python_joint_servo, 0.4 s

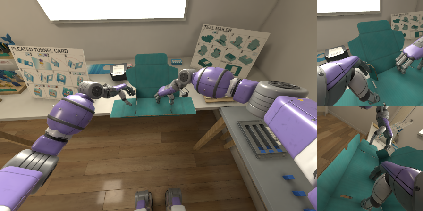R joints 89 32 -86 73 95 -47 -43, 547 -71 819, 0 -5 -100, 28 96 -5, 66, tips 15 6 124, 21 87 125, 4 89 125, -12 87 122. L joints 50 32 -27 92 53 -59 23, 556 125 860, -7 -46 -88, -99 15 0, 65, tips 15 -7 124, 21 -87 125, 4 -87 125, -12 -88 122. Torso joints 452. Base. Camera 148 -5 1329, 59 -4 -80, -7 -100 0
right.servo_j([1.548, 0.554, -1.508, 1.271, 1.664, -0.818, -0.752])
right.gripper.move(0.066)
right.move_thumb(0.015, 0.006, 0.124)
right.move_index(0.021, 0.087, 0.125)
right.move_middle(0.004, 0.089, 0.125)
right.move_ring(-0.012, 0.087, 0.122)
left.servo_j([0.872, 0.560, -0.478, 1.613, 0.922, -1.024, 0.409])
left.gripper.move(0.065)
left.move_thumb(0.015, -0.007, 0.124)
left.move_index(0.021, -0.087, 0.125)
left.move_middle(0.004, -0.087, 0.125)
left.move_ring(-0.012, -0.088, 0.122)
torso.move(0.452)
base.move(0.000, 0.000, 0.000)

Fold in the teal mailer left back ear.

right.servo_j([1.547, 0.537, -1.527, 1.243, 1.648, -0.831, -0.740])
right.gripper.move(0.067)
right.move_thumb(0.015, 0.007, 0.124)
right.move_index(0.021, 0.090, 0.126)
right.move_middle(0.003, 0.086, 0.128)
left.servo_j([0.822, 0.562, -0.484, 1.701, 0.872, -1.032, 0.473])
left.move_index(0.021, -0.086, 0.125)
left.move_middle(0.004, -0.086, 0.125)
left.move_ring(-0.012, -0.087, 0.122)
